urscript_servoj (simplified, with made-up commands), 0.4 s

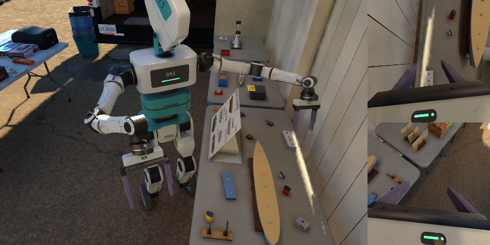R joints 78 30 -51 69 -128 92 27, 689 -271 324, 46 -1 -89, -3 -100 0, 128. L joints 50 71 -36 53 -96 81 -42, 492 646 193, 31 -10 -94, -30 -95 0, 83. Torso joints 391. Base. Camera 1176 -354 1016, -73 30 -61, 38 92 0
right: servoj([1.3577, 0.5316, -0.8819, 1.2014, -2.2262, 1.5989, 0.4759])
right: rq_move(0)
left: servoj([0.8775, 1.2425, -0.6311, 0.9327, -1.6750, 1.4098, -0.7379])
left: rq_move(90)
set_torso([0.391])
set_base([0.000, 0.000, 0.0000])

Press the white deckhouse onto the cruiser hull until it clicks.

right: servoj([1.3581, 0.5308, -0.8825, 1.2002, -2.2269, 1.5991, 0.4759])
left: servoj([0.6619, 1.3119, -0.6297, 0.8503, -1.5291, 1.3190, -0.9930])
left: rq_move(92)
